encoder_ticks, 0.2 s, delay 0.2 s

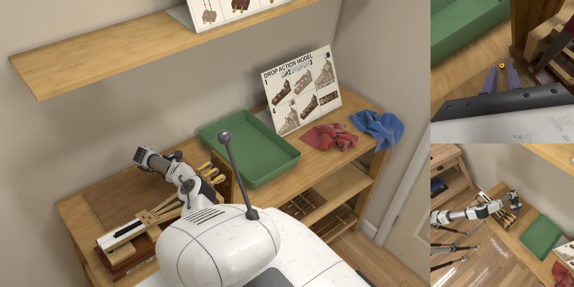R joints 39 94 -124 51 -106 97 125, 804 -361 897, -33 -70 -64, -91 42 2, 22. Torso joints 674. Base. Camera -117 219 2093, 59 -44 -68, -59 -81 1
2493,3121,640,2625,845,3151,3473,22,674,0,0,2048

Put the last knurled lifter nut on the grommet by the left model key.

2505,3098,628,2605,832,3120,3464,26,674,0,0,2048
